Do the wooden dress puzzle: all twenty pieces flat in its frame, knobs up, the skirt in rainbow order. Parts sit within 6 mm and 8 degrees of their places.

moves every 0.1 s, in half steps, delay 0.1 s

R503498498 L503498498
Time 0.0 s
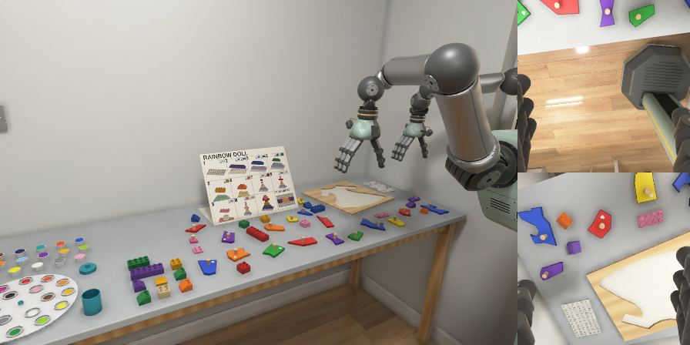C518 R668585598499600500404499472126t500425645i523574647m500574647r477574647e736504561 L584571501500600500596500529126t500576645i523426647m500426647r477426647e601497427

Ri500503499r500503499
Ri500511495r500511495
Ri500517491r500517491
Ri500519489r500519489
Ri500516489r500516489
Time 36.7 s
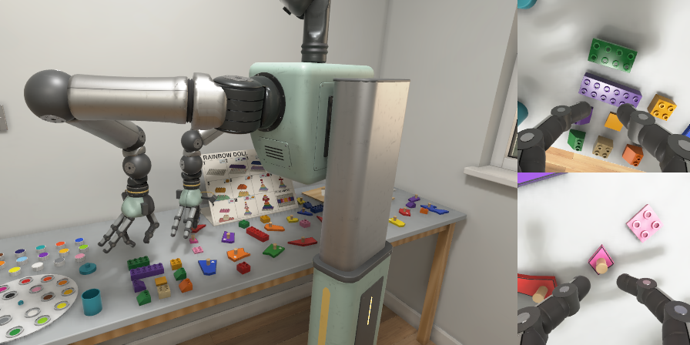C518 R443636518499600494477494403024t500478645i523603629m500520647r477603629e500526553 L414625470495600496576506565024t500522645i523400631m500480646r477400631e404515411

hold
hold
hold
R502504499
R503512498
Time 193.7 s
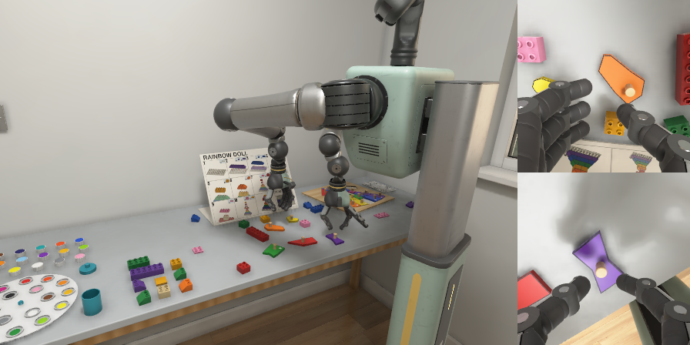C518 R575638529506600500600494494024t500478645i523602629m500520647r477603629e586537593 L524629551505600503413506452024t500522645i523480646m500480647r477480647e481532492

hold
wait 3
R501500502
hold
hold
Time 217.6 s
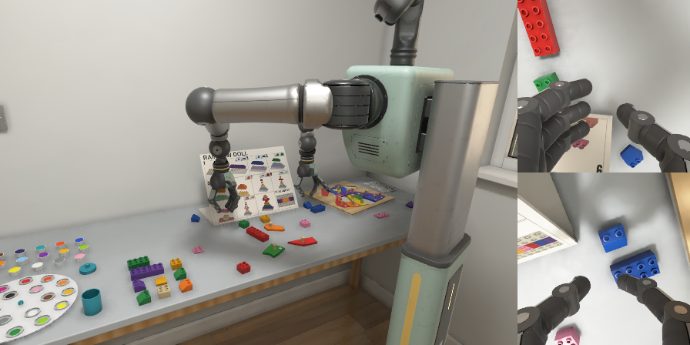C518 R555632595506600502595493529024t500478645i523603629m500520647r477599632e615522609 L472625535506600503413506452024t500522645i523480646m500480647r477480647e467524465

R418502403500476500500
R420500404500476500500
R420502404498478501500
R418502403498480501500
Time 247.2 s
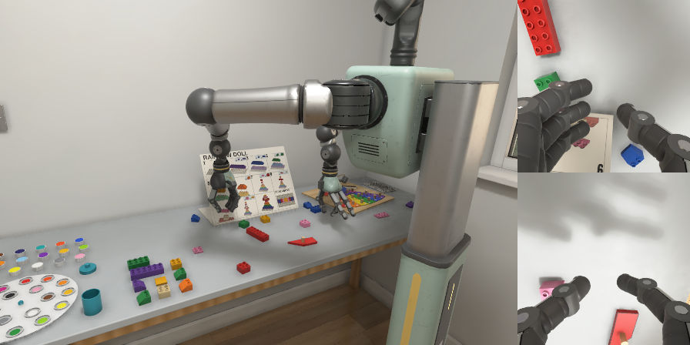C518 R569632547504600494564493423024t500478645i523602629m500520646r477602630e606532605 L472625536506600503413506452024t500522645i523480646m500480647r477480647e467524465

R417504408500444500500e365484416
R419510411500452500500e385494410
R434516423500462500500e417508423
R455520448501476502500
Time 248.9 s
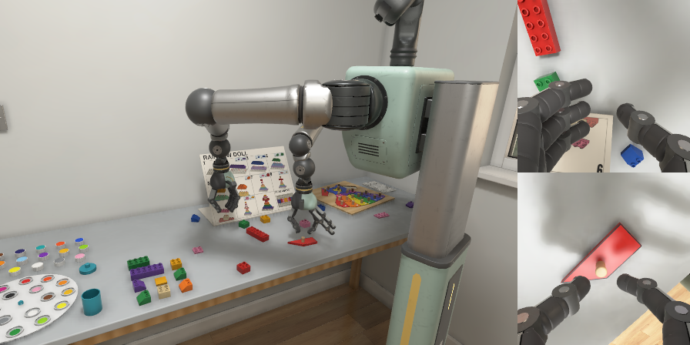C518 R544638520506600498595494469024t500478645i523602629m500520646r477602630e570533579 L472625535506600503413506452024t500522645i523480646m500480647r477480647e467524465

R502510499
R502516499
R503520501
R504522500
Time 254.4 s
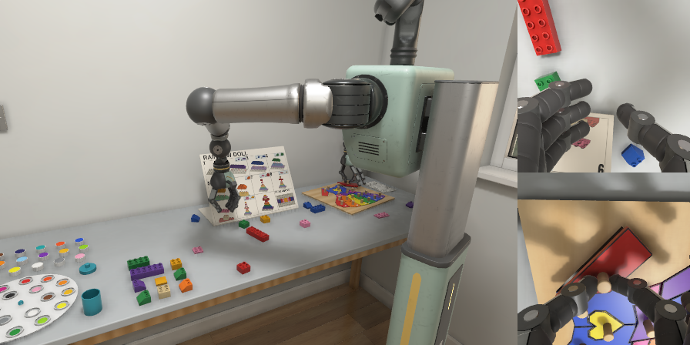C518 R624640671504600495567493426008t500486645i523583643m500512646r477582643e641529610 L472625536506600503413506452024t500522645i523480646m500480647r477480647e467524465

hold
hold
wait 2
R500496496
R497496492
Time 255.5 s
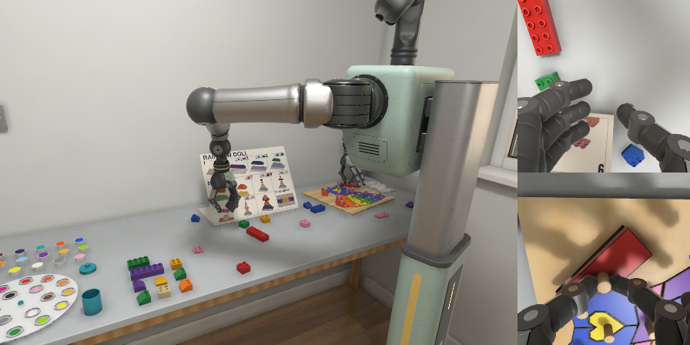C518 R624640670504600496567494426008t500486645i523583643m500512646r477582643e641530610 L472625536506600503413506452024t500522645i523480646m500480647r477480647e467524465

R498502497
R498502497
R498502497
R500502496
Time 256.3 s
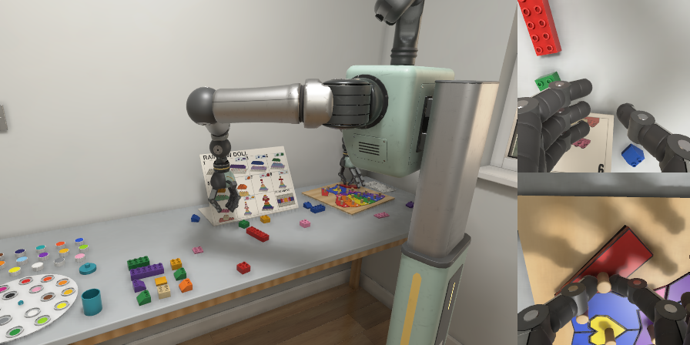C518 R623642670504600496567494426007t500486645i523583643m500512646r477582643e640531610 L472625536506600503413506452024t500522645i523480646m500480647r477480647e467524465

R501506497
hold
hold
R502496496
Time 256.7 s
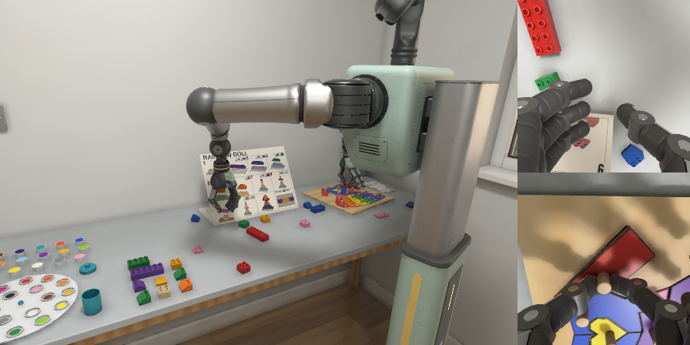C518 R623643670504600496567494426007t500487645i523583643m500512646r477582643e639532610 L472625536506600503413506452024t500522645i523480646m500480647r477480647e467524465

R502490496
R501488497499498498500
R500486496
hold
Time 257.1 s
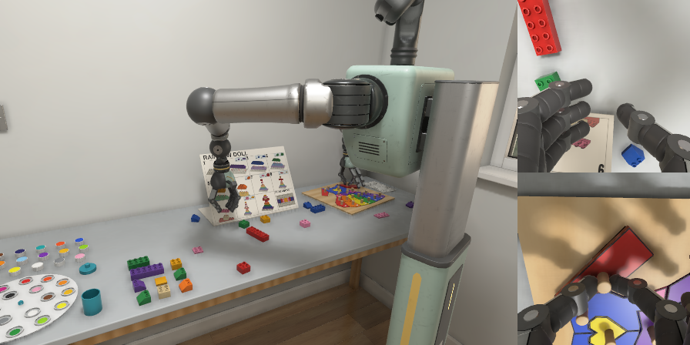C518 R623642670505600495567493427007t500487645i523583643m500512646r477582643e639531610 L472625536506600503413506452024t500522645i523480646m500480647r477480647e467524465

hold
R501498497
hold
hold
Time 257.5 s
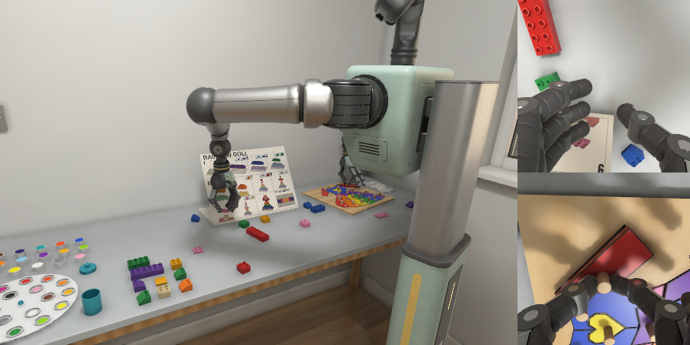C518 R623641670505600495568493427007t500487645i523583643m500512646r477582643e639531610 L472625536506600503413506452024t500522645i523480646m500480647r477480647e467524465

hold
R501494497501498502500
R501492497502498503500
R501494497502498503500
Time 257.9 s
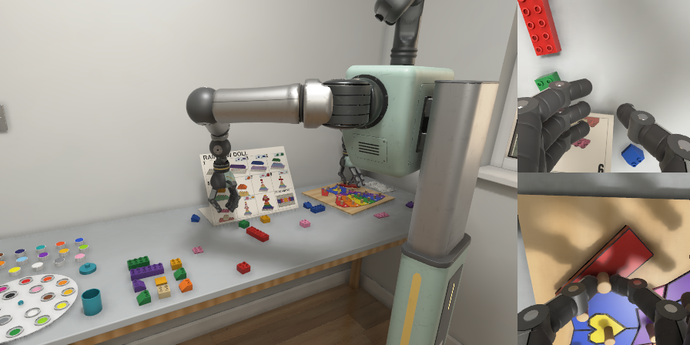C518 R623641671505600495568494427007t500487645i523583643m500512646r477582643e639531610 L472625536506600503413506452024t500522645i523480646m500480647r477480647e467524465

R501498497
R501502497
R500504496
R500504496
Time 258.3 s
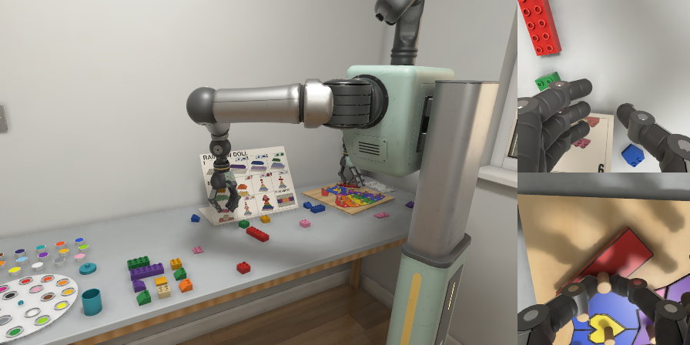C518 R623641671503600496569495428007t500487645i523583643m500512646r477582643e641531610 L472625536506600503413506452024t500522645i523480646m500480647r477480647e467524465

R501504497
R502502496
R502504496
R502506496
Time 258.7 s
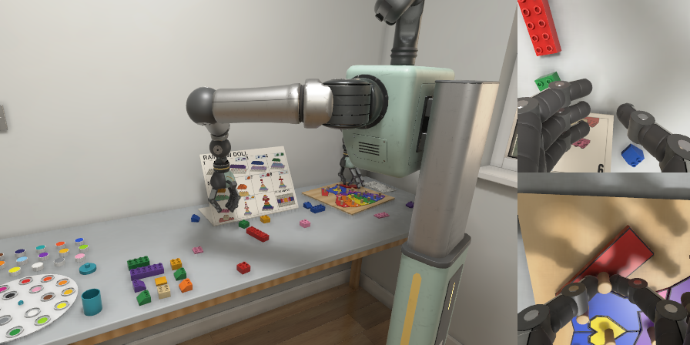C518 R623642671503600496569495428007t500487644i523583643m500512646r477582643e640531610 L472625536506600503413506452024t500522645i523480646m500480647r477480647e467524465

hold
hold
hold
hold
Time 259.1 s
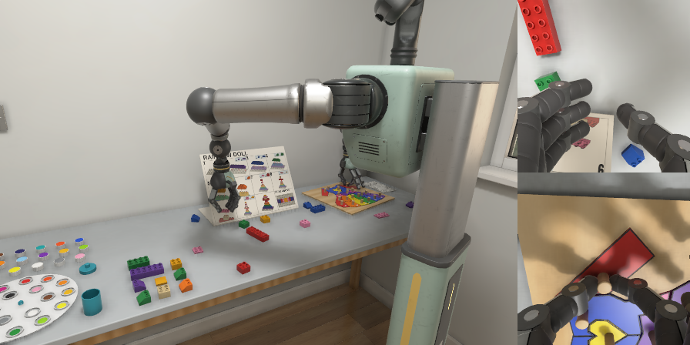C518 R623643671503600496569495428007t500487645i523583643m500512646r477582643e640532610 L472625536506600503413506452024t500522645i523480646m500480647r477480647e467524465

hold
R502498496t500503499i500499500m500493498
Rt500501499m500498499
Rt500499500i500501500m500501500
Ri500501500
Rm500501500
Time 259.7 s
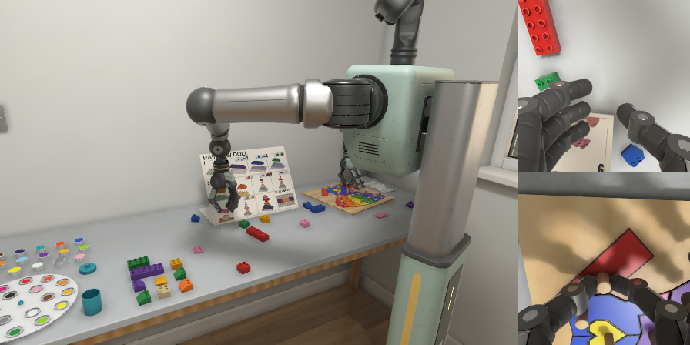C518 R623643671503600496569495428010t500485645i523584643m500513647r477582643e640532610 L472625536506600503413506452024t500522645i523480646m500480647r477480647e467524465

Rt500499500m500501500
Rt500497500m500503500
Rt500493500i500506496m500506500r500507496
Rt500492500i500512492m500506500r500513492
Rt500492500i500513491r500513491
Rt500494500i500512491r500512491
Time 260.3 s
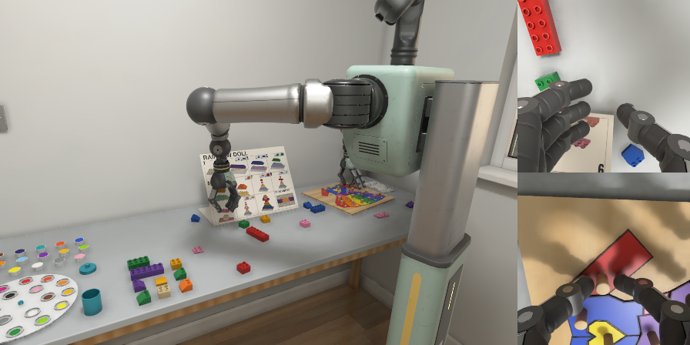C518 R624643671504600496569495428019t500481645i523589640m500518647r477588640e640532610 L472625536506600503413506452024t500522645i523480646m500480647r477480647e467524465

Rt500495500i500508494r500509493
R498494497i500506496
R500476496t500498500
R501456494t500502500i500501499r500501499
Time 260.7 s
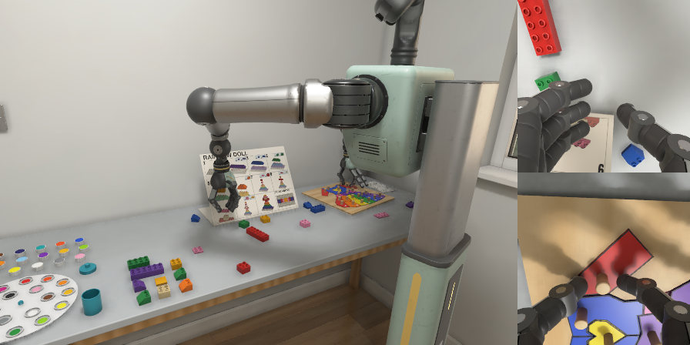C518 R623643671503600496569495428027t500475645i523602630m500520647r477602630e640532610 L472625536506600503413506452024t500522645i523480646m500480647r477480647e467524465

R505438490t500503500i500501499
R515434479t500503500
R536448448t500502500
R555466419
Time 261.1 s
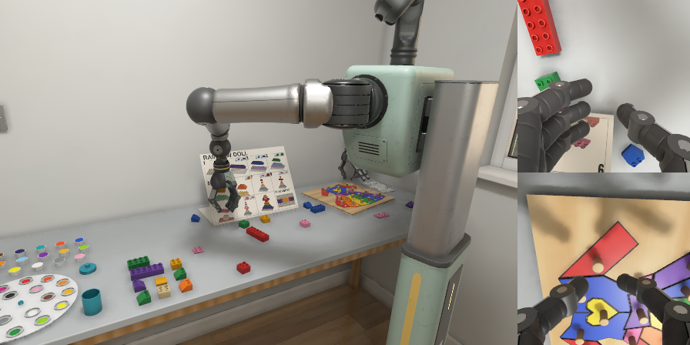C518 R625632669504600496569495428025t500477645i523601631m500520647r477602629e649523610 L472625536506600503413506452024t500522645i523480646m500480647r477480647e467524465

R567474400
R570476394i500502498
R568478392
R570480394
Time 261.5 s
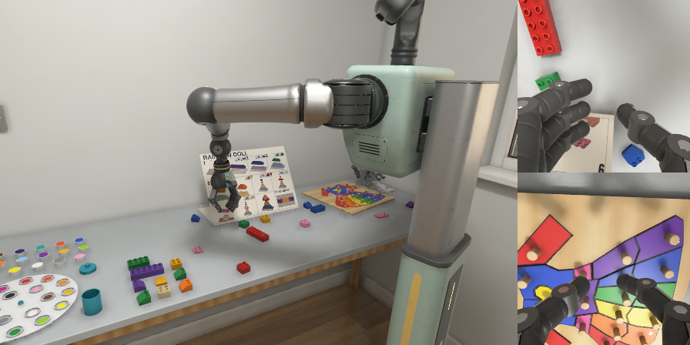C518 R639626650504600497569495427024t500478644i523601631m500520647r477602629e677519601 L472625536506600503413506452024t500522645i523480646m500480647r477480647e467524465

R570480394
R570480394497500499500
R570480394
R568482399e569490415
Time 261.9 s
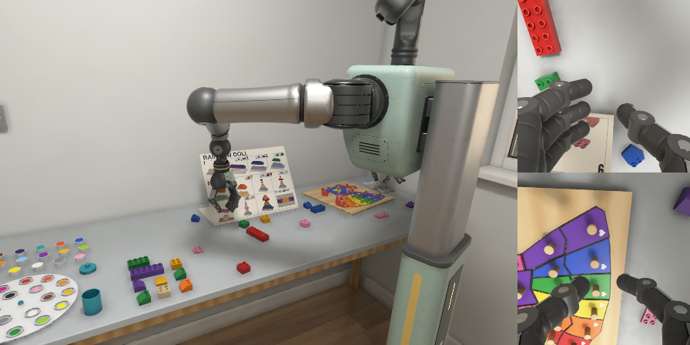C518 R654622627504600496569495427024t500478644i523601631m500520647r477602629e700522583 L472625536506600503413506452024t500522645i523480646m500480647r477480647e467524465

R555484422e547470436
R536488446e528472458
R518492469e511480476
R509496485e505484492
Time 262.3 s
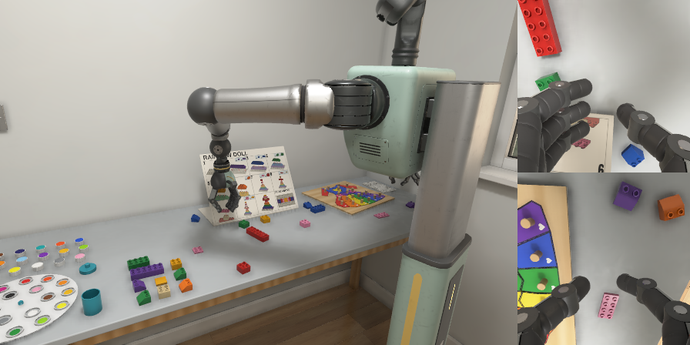C518 R666619610504600496569494428024t500478644i523601631m500520647r477602629e712518567 L472625536506600503413506452024t500522645i523480646m500480647r477480647e467524465

R505498492e498494501
hold
hold
hold
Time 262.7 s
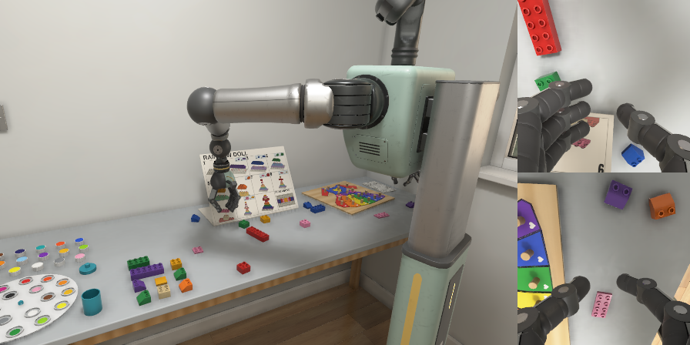C518 R667619608504600495569494428024t500478644i523601631m500520647r477602629e712517565 L472625536506600503413506452024t500522645i523480646m500480647r477480647e467524465

hold
R500500500
hold
hold
hold
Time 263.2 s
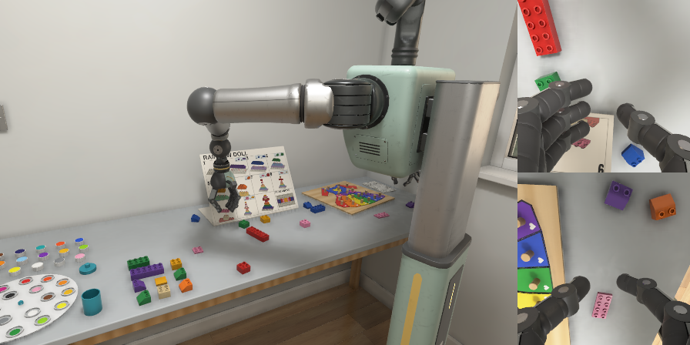C518 R667619609504600495569494428024t500478644i523601631m500520647r477602629e712517566 L472625536506600503413506452024t500522645i523480646m500480647r477480647e467524465

hold
hold
hold
hold
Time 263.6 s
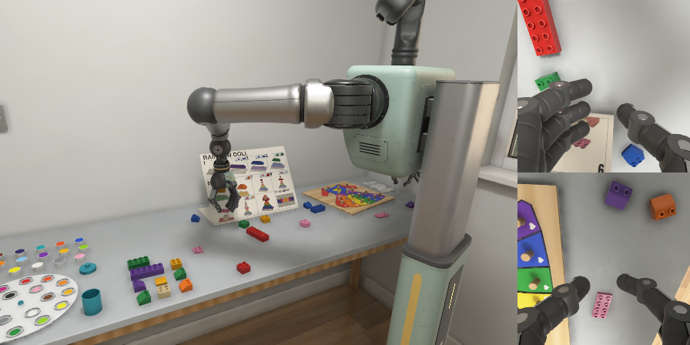C518 R667619608504600495569494428024t500478644i523601631m500520647r477602629e712517566 L472625536506600503413506452024t500522645i523480646m500480647r477480647e467524465

hold
hold
hold
hold
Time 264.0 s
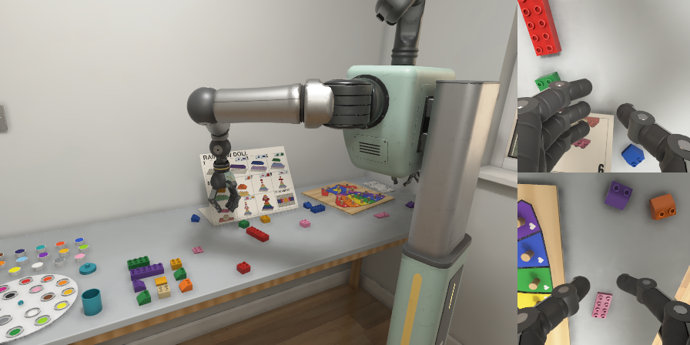C518 R667619608504600495569494428024t500478644i523601631m500520647r477602629e712517566 L472625536506600503413506452024t500522645i523480646m500480647r477480647e467524465

done
